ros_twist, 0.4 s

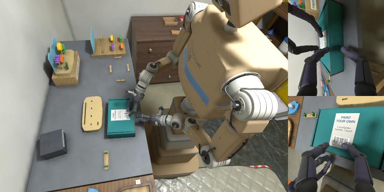R 384 5 90, 43 43 -79, 20 -90 -38, 32, tips 0 -27 147, 0 22 148. L 320 39 54, 80 -37 -46, -50 0 -87, 29, tips 0 21 146, 0 -25 148. Base. Camera 402 512 926, -11 -59 -80, -99 10 7

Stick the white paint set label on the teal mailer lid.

right_twist: {linear: {x: 0.030, y: -0.165, z: 0.115}, angular: {x: -0.37, y: -0.20, z: -0.11}}
right_gripper: {position: 0.072}
right_thumb: {thumb_x: 0.000, thumb_y: -0.011, thumb_z: -0.001}
right_index: {index_x: 0.000, index_y: 0.006, index_z: -0.002}
left_twist: {linear: {x: -0.050, y: 0.159, z: 0.127}, angular: {x: 0.00, y: 0.00, z: 0.00}}
left_gripper: {position: 0.070}
left_thumb: {thumb_x: 0.000, thumb_y: 0.024, thumb_z: 0.000}
left_index: {index_x: 0.000, index_y: -0.014, index_z: -0.001}
cmd_vel: {linear: {x: 0.000, y: 0.000}, angular: {z: 0.000}}
